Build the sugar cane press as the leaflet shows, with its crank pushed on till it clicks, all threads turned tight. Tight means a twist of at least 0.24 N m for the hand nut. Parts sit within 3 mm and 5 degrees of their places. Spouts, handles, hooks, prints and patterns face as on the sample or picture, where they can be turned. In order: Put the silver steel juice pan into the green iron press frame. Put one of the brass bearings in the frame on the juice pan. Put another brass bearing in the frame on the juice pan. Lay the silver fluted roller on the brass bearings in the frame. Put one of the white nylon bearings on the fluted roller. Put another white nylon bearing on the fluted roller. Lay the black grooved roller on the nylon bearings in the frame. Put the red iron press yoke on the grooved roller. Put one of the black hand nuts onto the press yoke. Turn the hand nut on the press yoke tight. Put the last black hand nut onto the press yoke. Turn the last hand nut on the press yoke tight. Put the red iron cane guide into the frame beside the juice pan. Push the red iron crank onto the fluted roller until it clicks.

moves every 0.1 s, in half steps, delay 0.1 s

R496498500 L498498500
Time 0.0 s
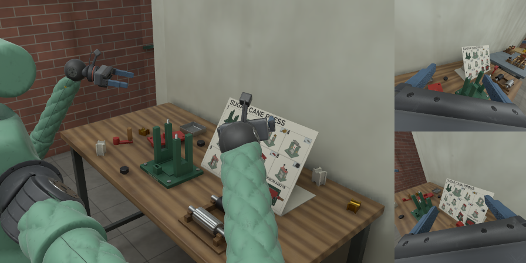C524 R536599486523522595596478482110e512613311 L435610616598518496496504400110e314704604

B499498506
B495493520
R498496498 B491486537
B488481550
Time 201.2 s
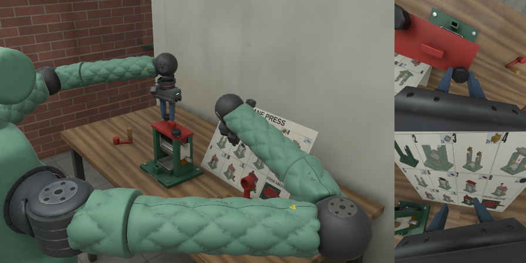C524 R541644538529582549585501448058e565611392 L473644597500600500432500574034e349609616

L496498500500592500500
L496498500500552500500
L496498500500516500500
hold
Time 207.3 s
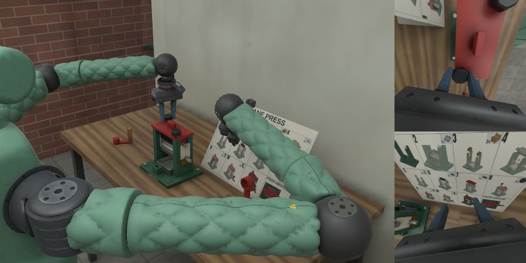C524 R541643538529582549585501448058e565611392 L473644597500600501408500460034e349607616

L496498500498606502500e512508499
L496498500500606502500
L496498500500608502500
L498498500500608500500
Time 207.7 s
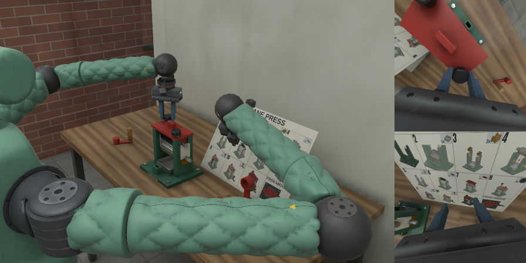C524 R541644538529582549585501448058e565611392 L473644597500600500408500540034e349609616

L498498500500608500500
L498498500500606500500e512508499
L498498500500594500500
L498498500500554500500
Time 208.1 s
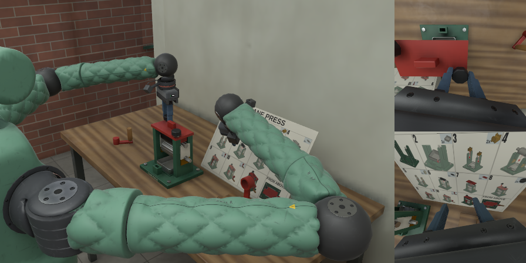C524 R541643538529582549585501448058e565611392 L472644597500600499466500594034e349611616

hold
L496498500500490500500
L496498500500488500504
hold
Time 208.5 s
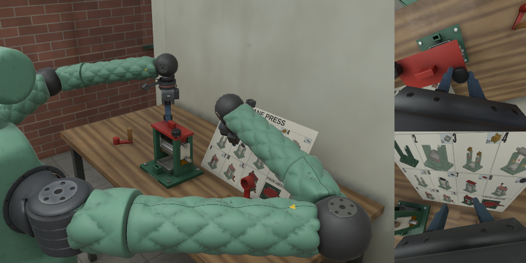C524 R541644538529582549585501448058e565611392 L473644597499600500486500599033e350611616

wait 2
L496498500500500500490
L496498500500502500500
L496498500500506500500
L496498500500510500500
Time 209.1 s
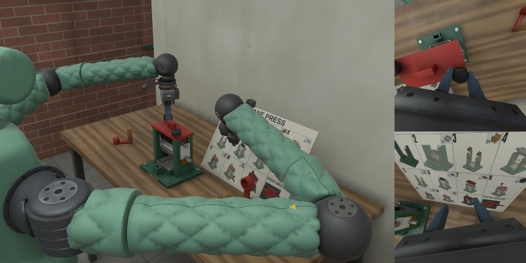C524 R541644538529582549585501448058e565611392 L473644597499600500485500599033e349611616

hold
hold
L498498500500504500500
hold
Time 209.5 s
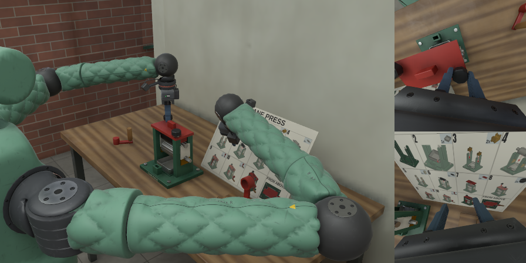C524 R541643538529582549585501448058e565611392 L472644597499600500488500599033e349611616

L498498500500506498500
hold
hold
L498498500500504500515
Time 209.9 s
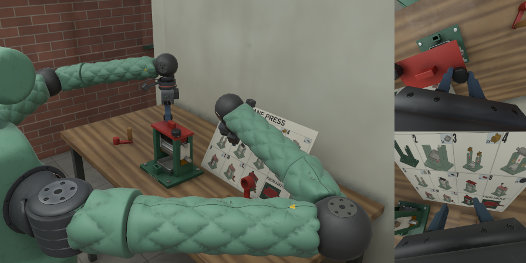C524 R541643538529582549585501448058e565611392 L472644597500600500490500599033e349611616

hold
hold
hold
hold
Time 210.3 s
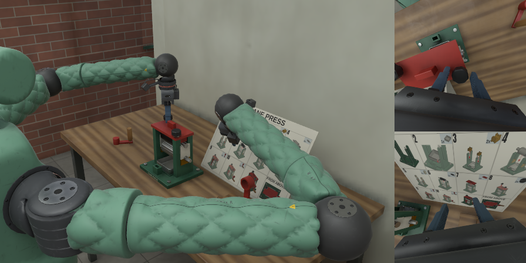C524 R541644538529582549585501448058e565611392 L473645597499600500491500600048e350611616

hold
hold
hold
L496496500
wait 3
R507496491500502500500 L496486498
R520496480500504500500 L498476496
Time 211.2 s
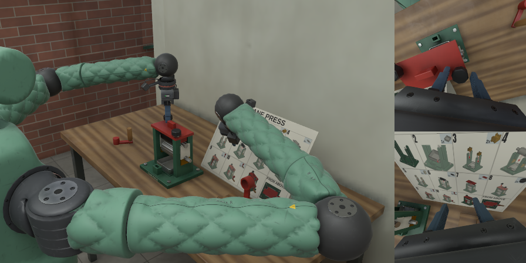C524 R541643538529582549585501448058e565611392 L472644597499600500491500600048e349611616

R540496464500508500500 L501464492500496500500
R556496452500512500500 L505458488498490500514
R569496443500514500500 L510458483498482502500
R573496439500516498500e488502444 L512468479498474504500
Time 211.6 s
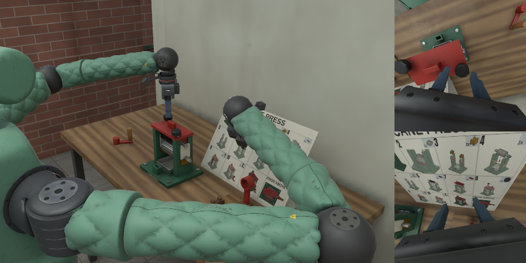C524 R550643530532582547582501443058e564612382 L473637596499600499488501599048e351608616

R580496434500518498500 L515474475497468506500e533464491
R578496434500516500500 L515482475497466506500e531450489
R578496434500516500500 L517484474498464504500e535464490
R577496436498516498500 L517486470496464504500e537486492
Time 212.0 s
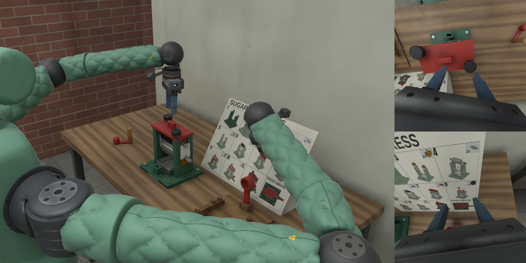C524 R567643516537582543575501434058e560613367 L477632591496600497465501594062e356599614

R578496434498516498500 L517488470496464504500
R577496436500516500500 L519490472496466504500
R578496434500518500500 L521490470495466506500
R575496436500516498500 L519490470497466506500
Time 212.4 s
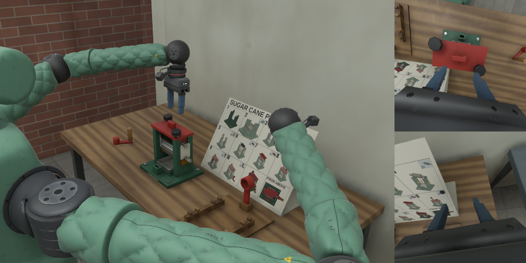C524 R585643501543582538566501425058e555615355 L482630584494600493441502581062e362596613

R569494441500514498500 L519490470498464504500
R562494446500514500500 L519492470496464504500
R544494463500510500500 L519494470496464504500
R527496477498506498500 L519496470496464504500
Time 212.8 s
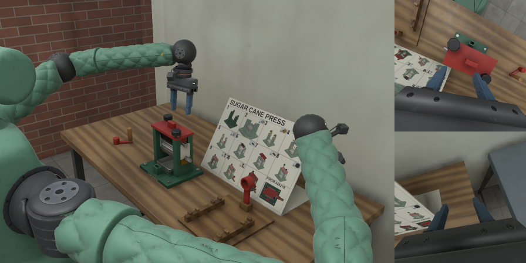C524 R601643488547582533557501418058e551616347 L487629578493599488422502562062e368594611

R511496489 L519498470494466501500e529496491
R500496496500502500500 L521498470494464499500e525500493
L521498470494464499500e523506494
L522502468494466497500
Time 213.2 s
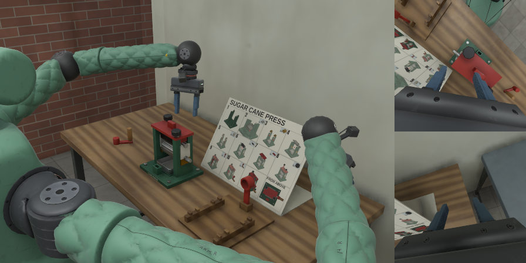C524 R605643485548582531555500416058e550616345 L492629571495598483408502538062e372593609

R498496500 L522504468494466497500
L522504468492464499500
L521504470492464499500
L523506470494466497500
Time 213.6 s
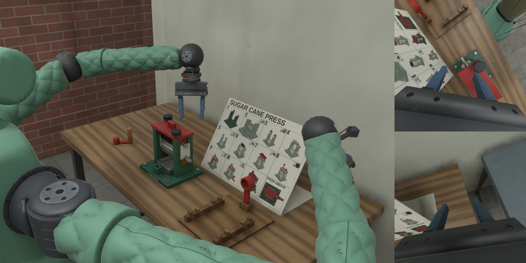C524 R605643485548582531554500416058e550616345 L497630564501597477401504511062e375594609

L523506470494464497500e523520496
L521504470494464499500e523522496
L521504470494464499500e525518495
L523506470494466497500e523512494
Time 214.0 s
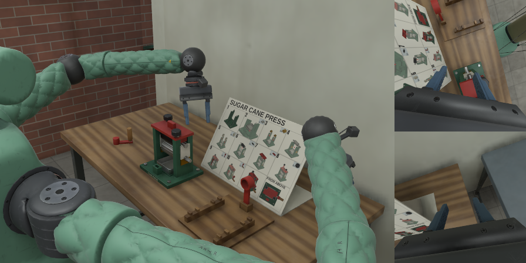C524 R605643485548582531554500416058e550616345 L503632557508596474401504484062e378596608

L523506470494466497500e521508494
L523506470492464497500e523502492
L521506472492464499500e523504492
L521504472494464499500
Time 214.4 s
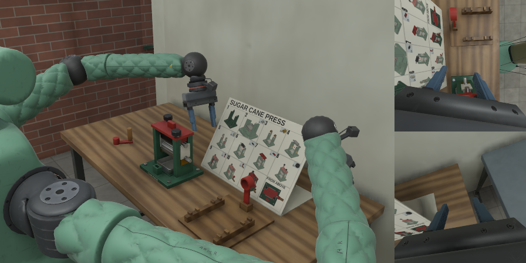C524 R605643485548582531554500416058e550616345 L508634551517595473409504458062e380596607

L523506472494466497500
L523506472494466497500
L521506472494466497500
L523504472496464496500
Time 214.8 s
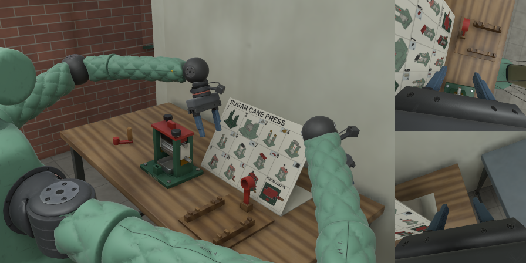C524 R605643485548582531554500416058e550616345 L514636545524593474424502435062e383595606

L523504472496464496500
L523504472499464494500
L523506474499464494500
L523506474499464494500
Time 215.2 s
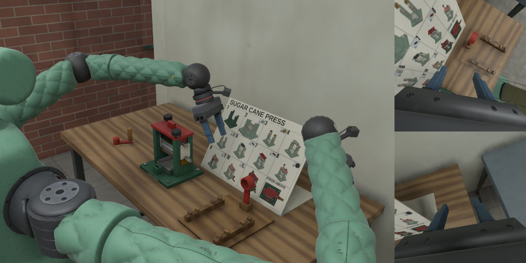C524 R605643485548582531554500416058e550616345 L520637539534592479445502417062e386592604

L523504474501466492500e534478480
L523504476501466492500e532476479
L523504476499464492500
L521506474499464494500
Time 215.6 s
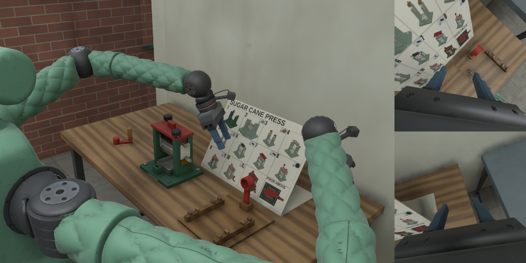C524 R605643485548582531554500416058e550616345 L525639533543590490469504405062e391586600

L521504474501464494500
L521506474501464494500
L521504476501464494500
L521504476501464494500
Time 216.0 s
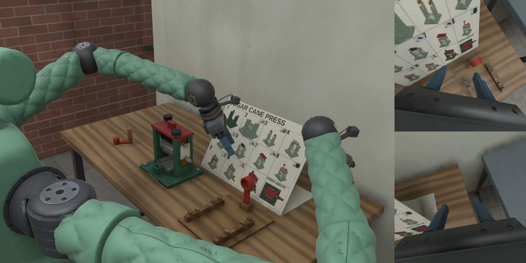C524 R605643485548582531554500416058e551616345 L531641527548588502497504400062e398581595

L521506476501464492500
L519504476499464492500
L519504476499466494500e552492461
L518506478501466494500
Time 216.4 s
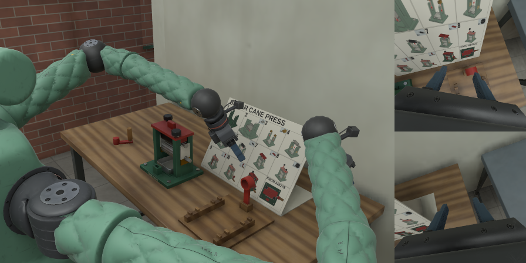C524 R605643485548582531554500416058e551616345 L536643522550585515524503403062e407578588

L516506478501464494500
L516508478501464494500
L514514479501468494500
L512518483501474494500
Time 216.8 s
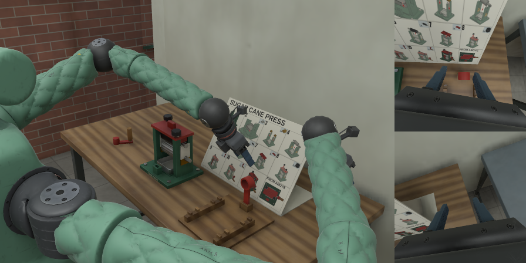C524 R605643485548582531554500416058e551616346 L541645517547583529550501413062e417575579

L507524487500482496500
L505526490500490498500
L503522494
L498514496
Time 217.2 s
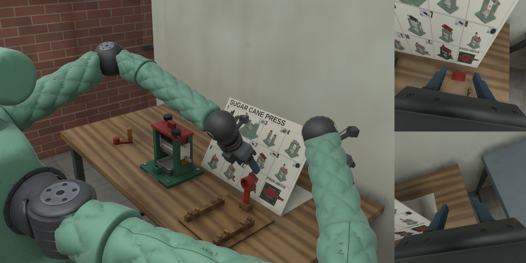C524 R605643485548582531554500416058e551616346 L543651514545582536562500421062e424577575

L496506498
hold
hold
L498506500
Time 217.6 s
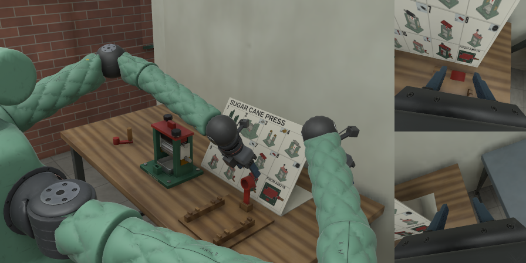C524 R605643485548582531554500416058e551616346 L543653514545582536562500422062e425579574

L498518500
L496530500e517524494
L496536498e517524494
L496536498e517526494
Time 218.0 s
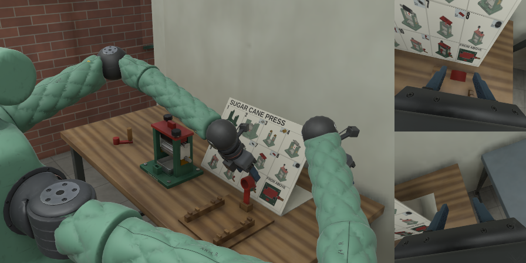C524 R605643485548582531554500416058e551616346 L543658514545582536562500421062e425581574

L496534500
L496526500
L498514500
L498504500
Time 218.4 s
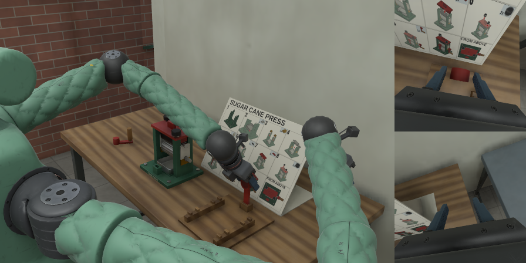C524 R605643485548582531554500416058e551616346 L543666514545582536562500421062e427584574

hold
L496496500500498500460
L496496500500498500460
L498496500500500500460
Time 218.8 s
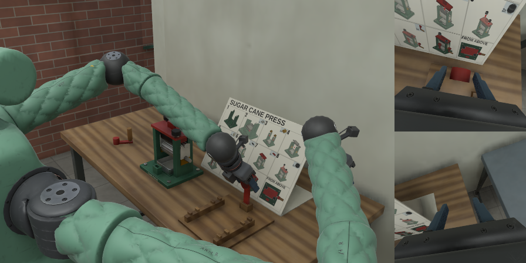C524 R605643485548582531554500416058e551616346 L543667514545582536562500422062e427585574

L498496500500500500460
L498496500500500498490
L496496500500500498490
L496496500500500500490
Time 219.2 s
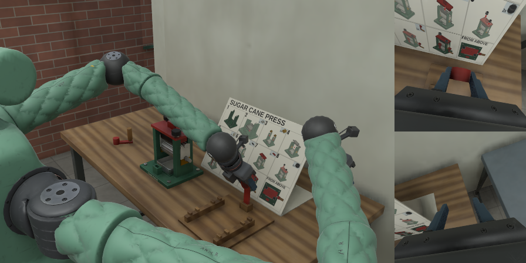C524 R605643485548582531554500416058e551616346 L543667514545582536562500422041e427585574

L498488500
L498476500
L496460498
L496450498
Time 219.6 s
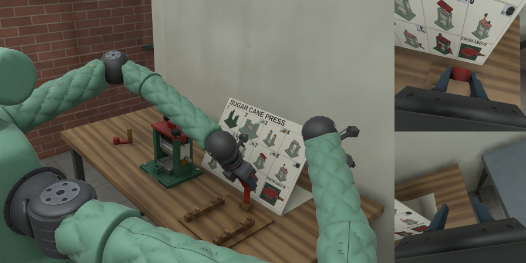C524 R605643485548582531554500416058e551616346 L543665514545582536562500422041e427584574

L496456500
L496470502
L498482500
hold
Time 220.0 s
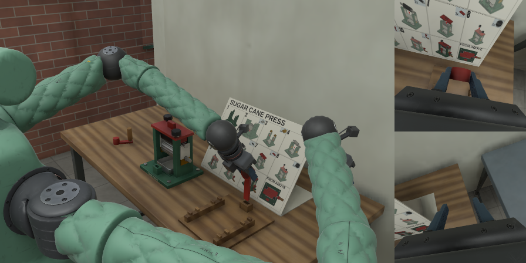C524 R605643485548582531554500416058e551616346 L543657514545582536562500422041e425580574

hold
hold
L483492504
L467488509
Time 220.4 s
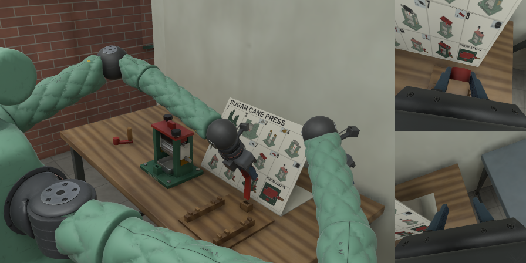C524 R605643485548582531554500416058e551616346 L543656514545582536562500422041e425580574

L444482514e469488523
L425478522e454482531
L410476529e441482540
L402474530
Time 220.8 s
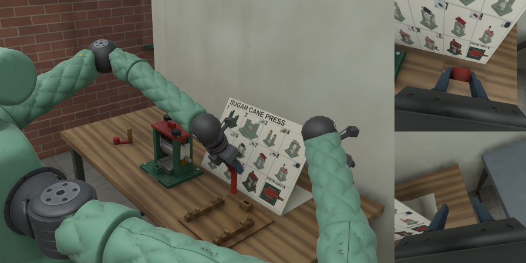C524 R605643485548582531555500416058e551616346 L530653518545582536562500422041e417576580

L400472529
L400474529
L398472531e419484540
L398472531e418482535
